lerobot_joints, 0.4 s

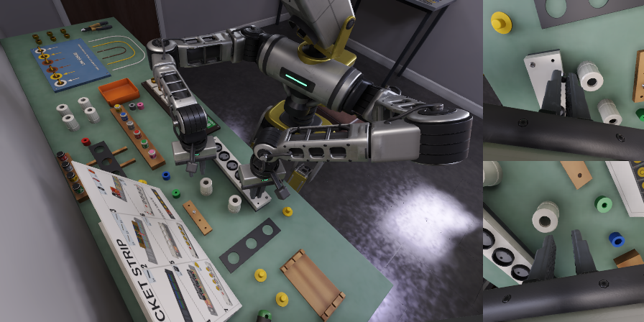R joints 91 27 -89 95 91 -91 11, 451 -81 95, 1 0 -100, 84 -54 0, 22. L joints 123 25 -127 112 112 -62 126, 391 99 98, 1 0 -100, 82 -58 1, 8. Torso joints 391. Base. Camera 720 251 696, -51 -34 -79, -64 76 9
{"right_j1.pos": 90.9, "right_j2.pos": 27.3, "right_j3.pos": -89.4, "right_j4.pos": 95.2, "right_j5.pos": 90.7, "right_j6.pos": -90.8, "right_j7.pos": 10.7, "right_grip.pos": 20, "left_j1.pos": 123.3, "left_j2.pos": 25.4, "left_j3.pos": -126.6, "left_j4.pos": 112.1, "left_j5.pos": 112.0, "left_j6.pos": -61.5, "left_j7.pos": 126.1, "left_grip.pos": 7, "t1.pos": 390.7, "forward.pos": 0.0, "left.pos": 0.0, "turn_left.pos": 0.0}

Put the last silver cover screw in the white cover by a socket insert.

{"right_j1.pos": 90.8, "right_j2.pos": 20.9, "right_j3.pos": -89.4, "right_j4.pos": 85.1, "right_j5.pos": 90.6, "right_j6.pos": -90.8, "right_j7.pos": -29.6, "right_grip.pos": 20, "left_j1.pos": 120.0, "left_j2.pos": 27.5, "left_j3.pos": -128.0, "left_j4.pos": 116.4, "left_j5.pos": 105.5, "left_j6.pos": -59.1, "left_j7.pos": 138.4, "left_grip.pos": 0, "t1.pos": 390.5, "forward.pos": 0.1, "left.pos": 0.0, "turn_left.pos": 0.0}
